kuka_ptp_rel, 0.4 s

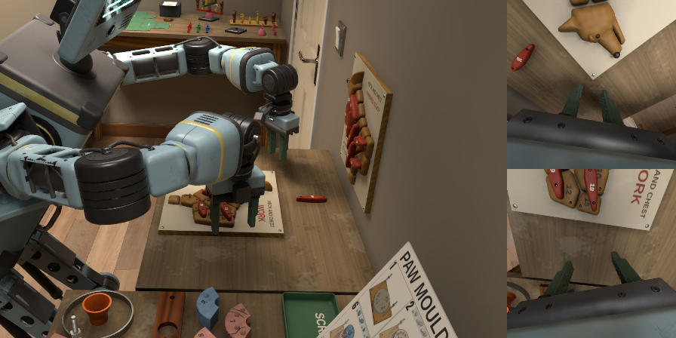R joints 144 47 -108 109 104 -84 128, 490 -226 78, 0 1 -100, 93 36 0, 70. L joints 129 22 -93 75 93 -92 91, 609 131 73, 5 4 -100, -61 79 0, 34. Torso joints 351. Camera 465 -1131 695, 6 88 -47, 100 -4 6

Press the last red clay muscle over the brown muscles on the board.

R: PTP_REL {A1 0.67, A2 2.53, A3 -0.45, A4 -0.55, A5 -0.09, A6 -0.87, A7 -2.97}
L: PTP_REL {A1 -1.43, A2 -17.05, A3 0.02, A4 -20.68, A5 -3.25, A6 2.96, A7 -22.29}
